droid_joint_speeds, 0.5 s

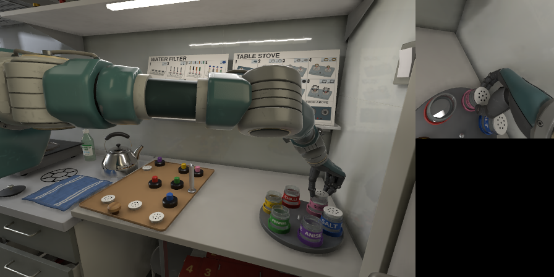R joints 86 76 -112 61 68 -42 59, 515 -678 955, 1 0 -100, 57 -82 0, 45, tips 15 15 125, 24 74 126, 6 74 125, -10 42 58, -22 41 52. Torso joints 786. Base. Camera -174 -502 1303, 92 29 -27, 31 -95 0

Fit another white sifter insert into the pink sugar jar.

[0.10, 0.10, 0.05, 0.18, -0.10, -0.17, 0.01, 0.39, -0.001, -0.010, 0.000, 0.000, 0.018, 0.000, 0.000, 0.016, 0.000, 0.000, 0.000, 0.008, 0.001, -0.004, 0.005, 0.000, 0.000, 0.000, 0.000]
